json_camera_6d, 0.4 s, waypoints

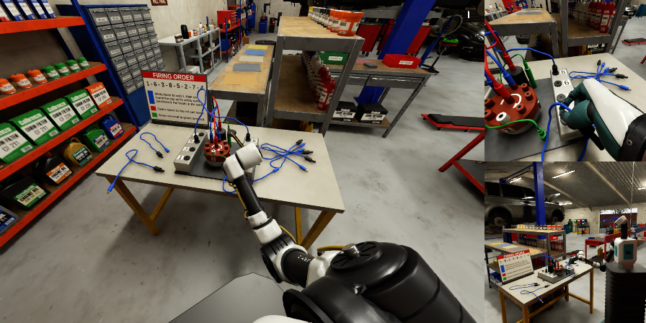R -6 -26 772, -46 31 83, 64 -54 55, 0, tips 14 40 122, 18 48 123, 7 46 61, -10 44 55, -22 43 50. Base. Head -30 42. Camera 652, 1 -72 -69
{"arm": {"position": [-0.006, -0.026, 0.772], "rotation": [-0.620, -0.783, -0.049, 0.639, -0.539, 0.548], "gripper": 0.000, "thumb": [0.014, 0.040, 0.122], "index": [0.018, 0.048, 0.123], "middle": [0.007, 0.046, 0.061], "ring": [-0.010, 0.044, 0.055], "little": [-0.022, 0.043, 0.050]}, "base": [0.000, 0.000, 0.000], "head": [-0.523, 0.735]}

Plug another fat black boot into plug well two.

{"arm": {"position": [-0.006, -0.026, 0.772], "rotation": [-0.620, -0.783, -0.049, 0.639, -0.540, 0.548], "gripper": 0.000, "thumb": [0.018, 0.056, 0.116], "index": [0.021, 0.033, 0.116], "middle": [0.007, 0.046, 0.062], "ring": [-0.010, 0.044, 0.056], "little": [-0.022, 0.042, 0.051]}, "base": [0.000, 0.000, 0.000], "head": [-0.522, 0.735]}
